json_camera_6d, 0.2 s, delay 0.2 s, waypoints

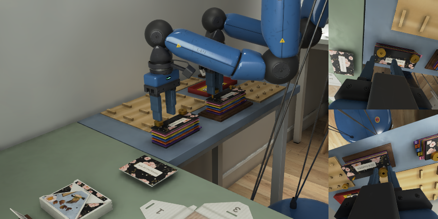R 166 -68 1232, 6 92 38, -76 29 -58, 25. L 0 10 1063, 6 92 38, 69 -31 66, 45. Base. Camera 504, -6 -92 -38
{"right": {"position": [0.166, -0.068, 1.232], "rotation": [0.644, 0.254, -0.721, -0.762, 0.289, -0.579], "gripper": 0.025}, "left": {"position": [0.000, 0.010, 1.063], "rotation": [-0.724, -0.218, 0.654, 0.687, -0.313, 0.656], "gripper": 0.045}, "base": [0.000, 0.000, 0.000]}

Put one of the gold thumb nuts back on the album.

{"right": {"position": [0.162, -0.068, 1.237], "rotation": [0.644, 0.255, -0.721, -0.762, 0.288, -0.579], "gripper": 0.000}, "left": {"position": [0.000, 0.009, 1.063], "rotation": [-0.724, -0.218, 0.654, 0.687, -0.313, 0.656], "gripper": 0.045}, "base": [0.000, 0.000, 0.000]}
